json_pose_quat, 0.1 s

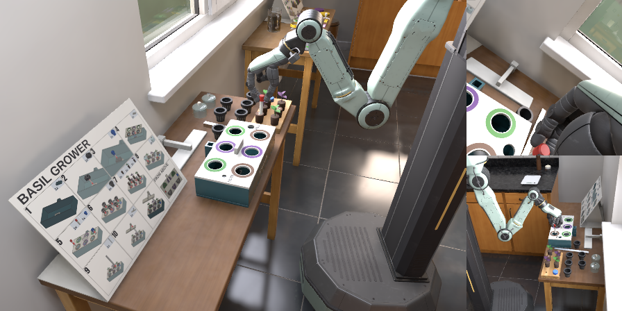R 506 -16 189, -1 -1 -100, 94 -35 0, 8, tips 19 41 148, 31 68 150, 8 69 149, -13 52 67. Base. Camera 539 1018 730, 5 -80 -60, -100 -5 -1
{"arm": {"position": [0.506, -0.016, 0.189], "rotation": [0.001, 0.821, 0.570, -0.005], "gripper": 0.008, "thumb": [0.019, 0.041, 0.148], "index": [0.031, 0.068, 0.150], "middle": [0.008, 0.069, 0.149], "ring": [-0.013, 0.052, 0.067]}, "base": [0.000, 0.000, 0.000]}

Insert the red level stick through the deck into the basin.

{"arm": {"position": [0.525, 0.033, 0.188], "rotation": [0.001, 0.815, 0.579, -0.002], "gripper": 0.000, "thumb": [0.021, 0.051, 0.146], "index": [0.030, 0.063, 0.148], "middle": [0.008, 0.065, 0.148]}}
